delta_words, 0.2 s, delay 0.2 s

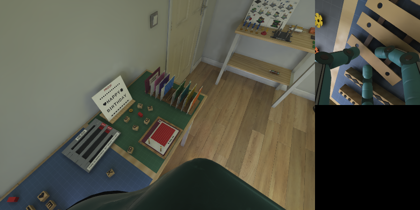R -520 746 -230, -32 88 -34, 61 47 64, 32, tips 0 -24 153, 21 12 152, -21 12 153. Base. Head -52 52. Camera 768, 0 78 62, 100 0 0

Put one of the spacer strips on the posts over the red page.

R right 0 close 12t500506499i495497499m507496498 B500500500
